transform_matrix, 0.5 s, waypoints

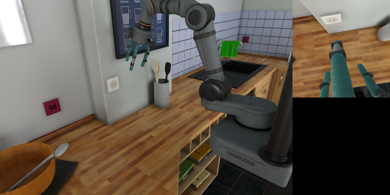R 642 100 410, 39 5 -92, 53 -83 18, 84. Base. Camera -132 765 686, 65 -63 -42, -71 -71 -4
matrix: 0.752 0.534 0.387 0.642 0.559 -0.827 0.054 0.100 0.349 0.175 -0.921 0.410; gripper: 0.084
base: 0.000 0.000 0.000

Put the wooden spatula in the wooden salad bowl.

matrix: 0.460 0.757 0.463 0.682 0.865 -0.499 -0.043 -0.095 0.199 0.421 -0.885 0.431
